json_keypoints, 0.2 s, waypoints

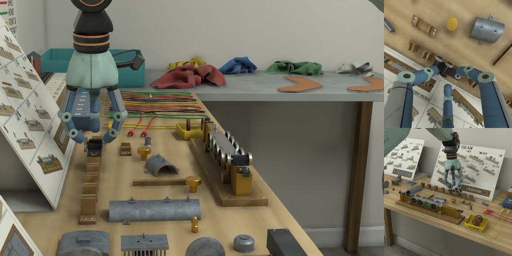R 613 136 68, 3 -15 -99, -24 96 -15, 41, tips 0 -30 147, 24 14 147, -24 13 146. Base. Camera 340 1053 304, 10 -97 -23, -99 -11 3
{"arm": {"points": [609.4, 153.6, 186.5, 620.0, 106.8, 72.4, 605.6, 165.2, 63.3], "thumb": [0.0, -30.2, 146.6], "index": [23.6, 13.9, 146.6], "middle": [-24.0, 13.5, 146.4]}, "base": [0.0, 0.0, 0.000]}

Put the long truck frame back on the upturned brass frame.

{"arm": {"points": [609.3, 153.6, 186.5, 620.7, 103.4, 72.9, 604.7, 168.7, 62.8], "thumb": [0.0, -40.3, 147.7], "index": [25.0, 14.6, 146.5], "middle": [-24.7, 14.2, 146.4]}}
